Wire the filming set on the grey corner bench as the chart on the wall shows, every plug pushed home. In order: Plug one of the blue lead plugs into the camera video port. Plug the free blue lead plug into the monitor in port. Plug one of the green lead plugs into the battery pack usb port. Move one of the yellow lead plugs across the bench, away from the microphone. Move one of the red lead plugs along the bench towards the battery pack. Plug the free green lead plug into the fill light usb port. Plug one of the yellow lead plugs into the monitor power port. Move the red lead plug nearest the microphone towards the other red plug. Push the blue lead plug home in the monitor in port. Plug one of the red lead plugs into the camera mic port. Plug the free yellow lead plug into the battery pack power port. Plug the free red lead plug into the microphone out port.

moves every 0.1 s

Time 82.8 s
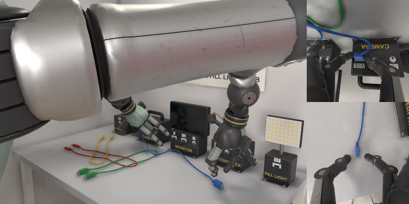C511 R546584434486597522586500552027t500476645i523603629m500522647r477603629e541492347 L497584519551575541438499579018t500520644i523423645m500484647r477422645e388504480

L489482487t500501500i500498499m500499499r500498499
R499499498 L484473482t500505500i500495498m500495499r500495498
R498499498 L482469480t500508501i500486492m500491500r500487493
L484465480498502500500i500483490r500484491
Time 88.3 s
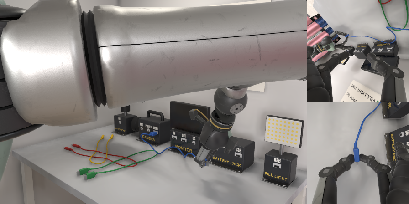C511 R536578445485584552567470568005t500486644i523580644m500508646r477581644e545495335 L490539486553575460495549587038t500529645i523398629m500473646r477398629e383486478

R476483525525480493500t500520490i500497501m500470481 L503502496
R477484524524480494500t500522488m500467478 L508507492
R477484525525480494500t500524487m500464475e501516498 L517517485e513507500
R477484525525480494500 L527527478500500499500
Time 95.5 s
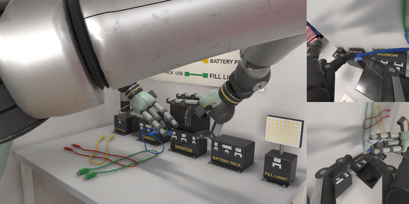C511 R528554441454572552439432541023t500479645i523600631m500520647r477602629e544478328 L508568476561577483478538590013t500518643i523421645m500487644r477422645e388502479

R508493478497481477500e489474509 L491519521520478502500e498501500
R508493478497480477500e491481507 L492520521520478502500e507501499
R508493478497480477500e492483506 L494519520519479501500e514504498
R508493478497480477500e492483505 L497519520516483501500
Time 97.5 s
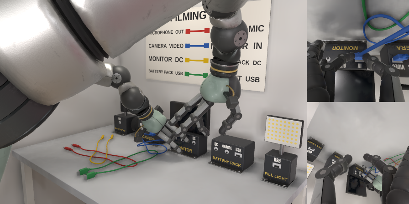C511 R537548419496597525401499487023t500479645i523600631m500520647r477602629e536459326 L513584501551575542437500578013t500518643i523422645m500487644r477423645e403507476

L503499504
L505498505
L507498507
L508498509501499499500
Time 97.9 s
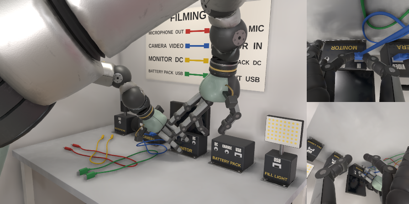C511 R536548419496597526401500487023t500479645i523600631m500520647r477602629e535459327 L513584502551575542437499578012t500518643i523422645m500488644r477423645e404507475

L510499508t500477489m500532481
L508500507
L506499505
hold
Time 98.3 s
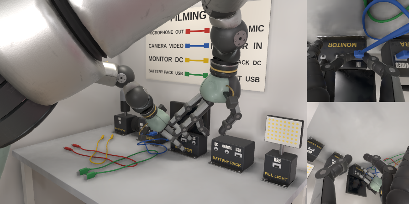C511 R537548419496597525401499487023t500479645i523600631m500520647r477602629e536459327 L516584505551575542437499578013t500518643i523422645m500488644r477423645e406507475

hold
hold
L504499504
L505500505
L506500506
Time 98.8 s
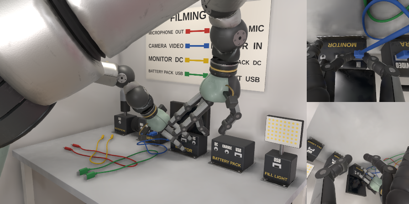C511 R537548419496597526401500487023t500479645i523600631m500520647r477602629e536459327 L516584505551575542437499578013t500518643i523422645m500488644r477423645e407507474

L507500507
hold
hold
L504500504
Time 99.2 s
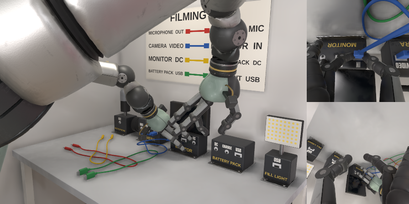C511 R536548419496597526401500487023t500479645i523600631m500520647r477602629e535459327 L516584505551575542437499578013t500518643i523422645m500487644r477422645e407507474

L501500501
L499500498
L497500496
L497499496
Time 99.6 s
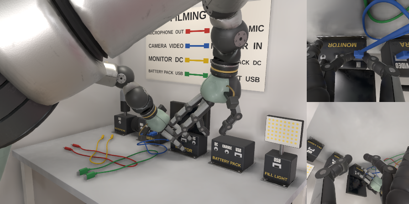C511 R537549419496597525401499487023t500479645i523600631m500520647r477602629e536459327 L516584504551574543437499577013t500518643i523422645m500487644r477422645e405507475

hold
hold
R488499488t500496500m500504500 Lt500488495m500518492
R478499477t500494500m500506500 L499500497t500499500m500501500
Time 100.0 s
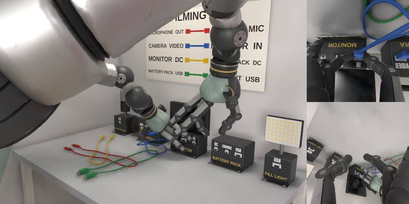C511 R537548419496597525401499487023t500479645i523600631m500520647r477602629e536459325 L516584504551574543437499577013t500518643i523422645m500487644r477422645e405507475

R475499473 L499499498t500501500m500499500
R478499475
R486500485 L499499499t500500499
L498497498t500501500i500498499m500499500r500498499
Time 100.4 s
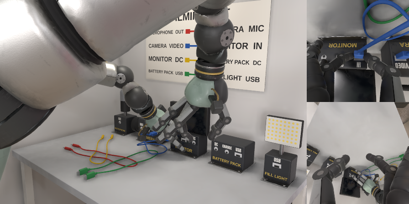C511 R527548408496597526401500487035t500473645i523600631m500525647r477602629e537460316 L516584504551575543437499578018t500521644i523422645m500485645r477422645e405507475

L493490493t500503500m500497500e497491501
L488481487t500501500m500498500e491488504
R498499498 L483472482t500505500i500495498m500494500r500495498e487486505
L481467480t500505500i500486493m500493501r500488494
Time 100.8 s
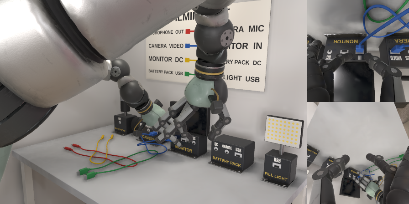C511 R527548408496597525401499487035t500473645i523600631m500526647r477602629e537459316 L513578500552574543437499578022t500522644i523421644m500483645r477421644e401503477

L478468478499500501500t500504501i500484491m500493502r500486492
L475470476498499503500t500500501i500482487m500499501r500481487
L470478474497499504500t500499500m500502500
L465485471495498505500t500490497i500496497m500516495r500495496e488485501
